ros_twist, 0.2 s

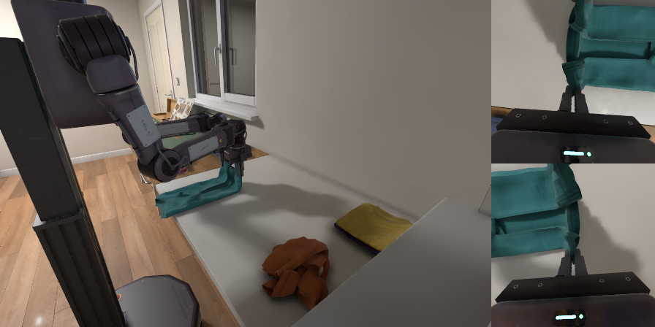R 512 -66 885, 7 0 -100, 100 -1 7, 6. L 512 79 886, 7 0 -100, -100 1 -7, 5. Base. Camera 38 -808 1305, 52 76 -39, 82 -57 -1

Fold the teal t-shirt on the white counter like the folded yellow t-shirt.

right_twist: {linear: {x: -0.078, y: -0.003, z: 0.089}, angular: {x: 0.00, y: -0.26, z: 0.00}}
right_gripper: {position: 0.006}
left_twist: {linear: {x: -0.080, y: 0.001, z: 0.089}, angular: {x: 0.00, y: -0.24, z: 0.00}}
left_gripper: {position: 0.006}
cmd_vel: {linear: {x: 0.000, y: 0.000}, angular: {z: 0.00}}
